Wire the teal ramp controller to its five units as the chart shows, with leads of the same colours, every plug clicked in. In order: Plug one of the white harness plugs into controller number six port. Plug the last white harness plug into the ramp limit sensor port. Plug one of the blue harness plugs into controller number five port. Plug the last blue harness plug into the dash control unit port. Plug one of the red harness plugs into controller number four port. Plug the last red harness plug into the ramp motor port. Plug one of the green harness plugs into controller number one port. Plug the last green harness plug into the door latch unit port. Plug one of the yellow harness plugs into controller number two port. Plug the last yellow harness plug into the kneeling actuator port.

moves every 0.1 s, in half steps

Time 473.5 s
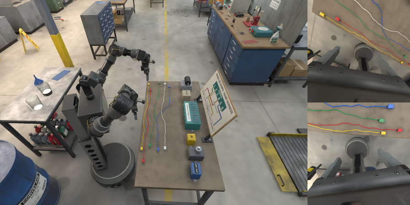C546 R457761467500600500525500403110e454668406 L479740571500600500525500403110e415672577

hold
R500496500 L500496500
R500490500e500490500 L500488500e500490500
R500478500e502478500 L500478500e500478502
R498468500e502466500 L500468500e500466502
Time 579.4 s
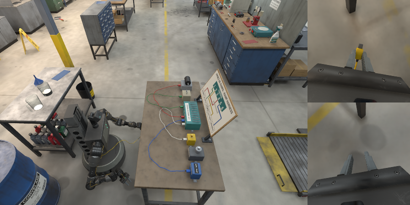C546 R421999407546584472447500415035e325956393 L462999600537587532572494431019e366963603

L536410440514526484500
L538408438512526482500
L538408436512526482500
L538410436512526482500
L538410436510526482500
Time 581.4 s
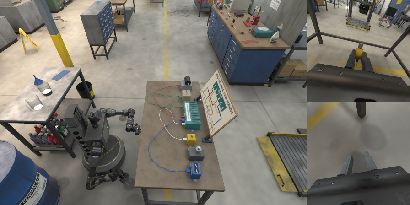C546 R421999407546584472447500415035e326955393 L471910522596526489489498401019e415915605

L464414426498518478500e536436464
L464412434498518478500e532440464
Re506490484 L464406438498518478500e528440466
Re506490482 L462402444498518478500e522442468
L464398450496516478500e520440470
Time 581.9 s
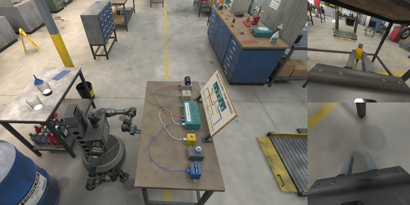C546 R421999407546584472447500415035e326955392 L461885506596506473473500404019e424898595

Re498502502 L466398458496516480500e516444476
Re502494490 L466392462494516478500e512442478
Re502494490 L466390470494514478500e510442484
L466390474492514478500e508444486
Re500502500 L468386480492514478500e504444492
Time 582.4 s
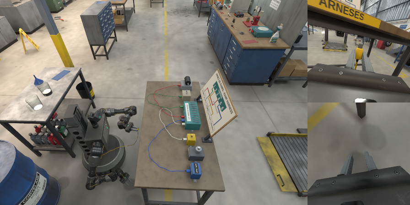C546 R421999407546584472447500415035e325956394 L452856497591485461461501408019e427885589

L468386486492512478500e502440496
Re504494490 L468384492490512480500e500440500
Re504492486 L470384496490512480500e496440504
Re502492488 L472384502488510478500e494434510
Re498502502 L472386506488510478500e490428514
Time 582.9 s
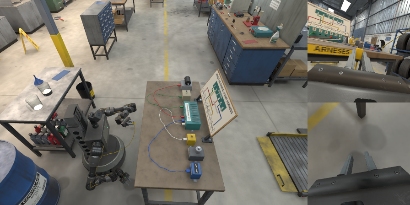C546 R421999407546584472447500415035e326955392 L444826496582465454452501413019e427870589

Re500502500 L470382508488510478500e484416522
Re500502500 L472386508488508480500e474404528
Re500502500 L472386508488508480500e462386534
L472386508486508480500e456388532
L474392510486506482500e456408524
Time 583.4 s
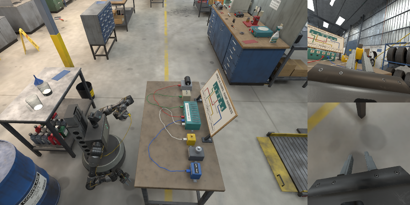C546 R421999407546584472447500415035e326956393 L437795497570446454445500416019e419844595

Re502494490 L476402510488506484500e462428514
L478412508490504484500
L482428506492502488500
L486442506492502490500
L490456506494502492500e484476500
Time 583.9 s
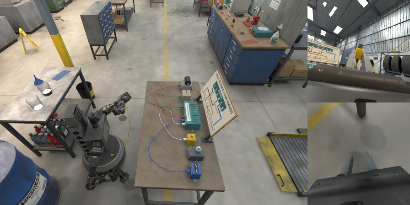C546 R421999407546584472447500415035e326956393 L432775499562434457443500418019e412832597

L492468504496502494500e484478502
Re504492486 L494478502498500496500e492488500
L498490500498500498500
hold
hold
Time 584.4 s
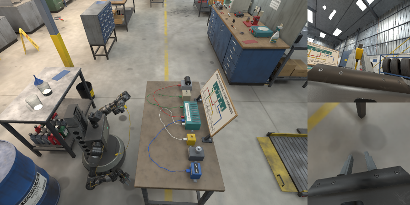C546 R421999407546584472447500415035e326955393 L431771499560432458442500418019e410828597

hold
hold
hold
hold
hold
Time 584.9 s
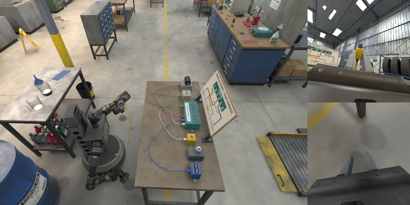C546 R421999407546584472447500415035e326955393 L431771499560432458442500418019e410828597

hold
hold
hold
hold
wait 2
R500496500e502494492 L500496500
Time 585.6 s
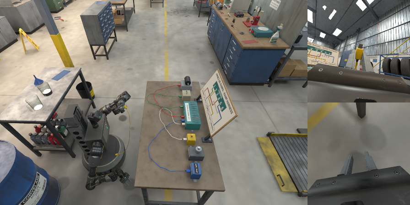C546 R421999407546584472447500415035e326955393 L431771499560432458442500418019e410828597

R500490500e502488492 L500490500
R500484500e500482496 L498484502e500484502
R500478500e500478500 L498478502e500478502
R500470500e500470498 L500470500e500472500
R500464500e500464498 L500464500e500464500
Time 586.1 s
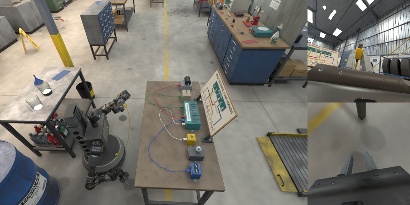C546 R421995407546584472447500415035e326950392 L431766499560432458442500418019e410824597

R500458500e498460502 L500458500e500458500
R500452498e496464512 L500454500e500458500
R500448498e490472530 L500448500e500456498
R500446500e488476538 L498446500e500456498
R500446500e492472530 L498446500e500456498
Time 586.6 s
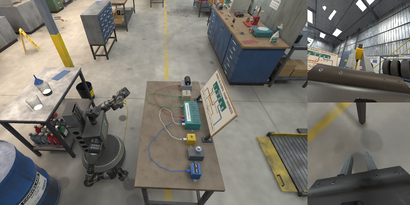C546 R421982407546584472447500415035e324942398 L431753499560432458442500418019e411812596

R502452500e500456500 L500452500e500454500
R502454500e502452490 L500456500e498456502
R500454498e502452492 L500456500e498454502
R498452500e498460506 L498452502e500456500
R500452500e500456504 L500452500e500454500
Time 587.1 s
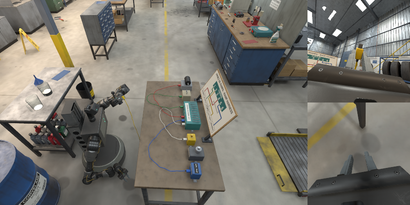C546 R421969407546584471447500415035e324930400 L431741499560432458442500418019e411800596

R500454500e500456498 L500454500e498454500
R502454498e500454496 L500454500e498454502
R500452500e500456500 L498452500e500454500
R500452500e500456502 L500452500e500454500
R500454500e502450490 L500456500e498454502
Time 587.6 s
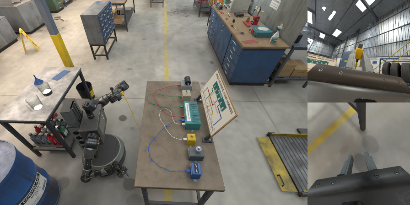C546 R421957407546584471447500415035e324918400 L431728499560432458442500418019e411787596

R500456500e502452492 L500456500e498454502
R500454500e500456502 L500454502e500454500
R500452500e498460508 L498452502e500456500
R500454500e502452492 L498454500e498454500
R500454500e502450490 L500454500e498452500
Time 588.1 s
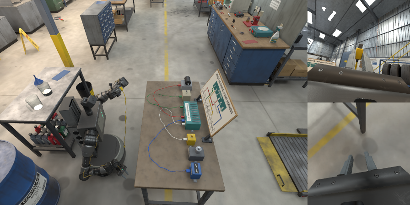C546 R421944407546584471447500415035e324905399 L431716500560432458442500418019e411775596

R500454498e500454496 L500454500e498454500
R500454500e498456502 L500452500e500454500
R500454500e500454500 L500454500e500454500
R500454500e500454496 L500456500e498454500
R500452500e498458504 L500452500e498454500
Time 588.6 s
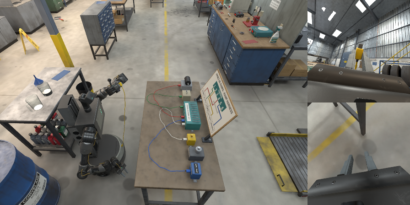C546 R421932407546584471447500415035e324892399 L431704499560432458442500418019e411762596

R500452500e500456500 L498452502e498454500
R500452500e500456500 L498452500e500454500
R500452500e500456500 L500452500e500454500
R500454500e500454498 L500454500e498454500
R500452500e500456500 L500454500e498454500
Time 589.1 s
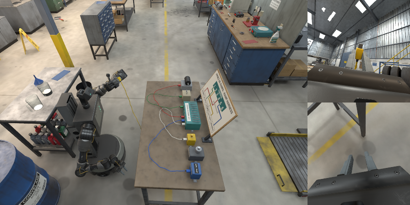C546 R421920407546584471447500415035e324880400 L431691499560432458442500418019e411750596

R500452500e500454500 L500452500e498454500
R500456500e502450490 L498454500e498454500
R500456498e502452492 L500456500e498454502
R500454500e502450492 L500456500e498454502
R500458502e506442476 L500458502e498454502
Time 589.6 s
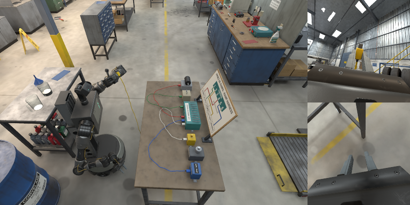C546 R421907407546584472447500415035e324867398 L431679499560432458442500418019e411737596

R500466500e514430450 L498464502e496454504
R500474498e510446466 L500472500e496462502
R498480498e502472490 L500478498e498476500
R498486502e498490504 L500486500e500486500
Re498496504 L500492502e500494500
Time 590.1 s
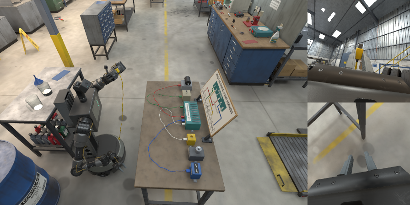C546 R421900407546584472447500415035e326855392 L431672499560432458442500418019e410728597

Le500498500
hold
R500498500
hold
hold
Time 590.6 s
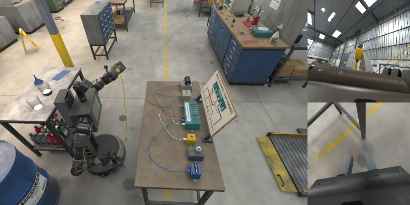C546 R421900407546584472447500415035e326855393 L431672499560432458442500418019e410728597

hold
L500498500
hold
R500496500e502496496 L500496500
R500490500e502488496 L500490500e500490500
